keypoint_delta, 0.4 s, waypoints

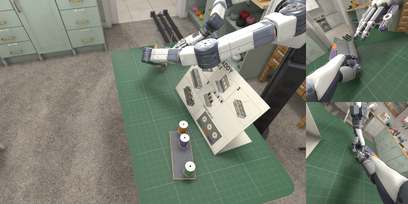R 222 738 995, -1 100 0, -100 -1 -1, 33, tips 56 104 74, 27 144 97, 4 159 94, -18 145 97, -40 122 85. L 63 809 942, 33 94 0, -7 3 -100, 0, tips 33 -78 94, 29 -112 121, 5 -40 64, -10 -38 59, -22 -38 55. Base. Camera 1593, 0 76 65, 100 0 0

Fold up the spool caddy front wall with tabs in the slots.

R558549492505500500496501500t500500500m500499498r500501499 L508481504499500490499501490t500500501i496512503m500500500r500500500l500500500 B500500500
